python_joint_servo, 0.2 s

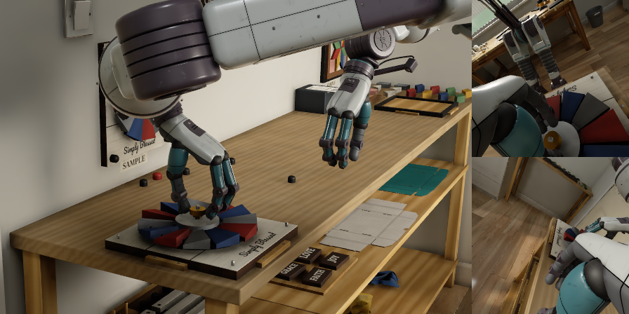R joints 116 45 -125 127 93 -28 -27, 451 -35 118, 0 0 -100, -11 99 0, 40, tips 22 27 153, 29 88 155, 6 89 155. L joints 84 57 -85 97 109 -93 -116, 544 304 68, -1 0 -100, 90 43 0, 36, tips 21 -29 153, 34 -85 155, 9 -86 154. Torso joints 510. Base. Camera -402 1255 531, 65 -72 -27, -74 -67 2
right.servo_j([2.025, 0.794, -2.177, 2.209, 1.631, -0.492, -0.465])
right.gripper.move(0.040)
right.move_thumb(0.022, 0.027, 0.153)
right.move_index(0.029, 0.088, 0.155)
right.move_middle(0.006, 0.089, 0.155)
left.servo_j([1.475, 0.987, -1.486, 1.688, 1.896, -1.615, -2.031])
left.gripper.move(0.036)
left.move_thumb(0.021, -0.029, 0.153)
left.move_index(0.034, -0.085, 0.155)
left.move_middle(0.009, -0.086, 0.154)
torso.move(0.510)
base.move(0.000, 0.000, 0.000)

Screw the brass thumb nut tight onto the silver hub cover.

right.move_middle(0.006, 0.088, 0.154)
left.servo_j([1.482, 1.000, -1.467, 1.695, 1.937, -1.630, -2.000])
left.gripper.move(0.035)
left.move_thumb(0.021, -0.030, 0.153)
left.move_index(0.034, -0.086, 0.155)
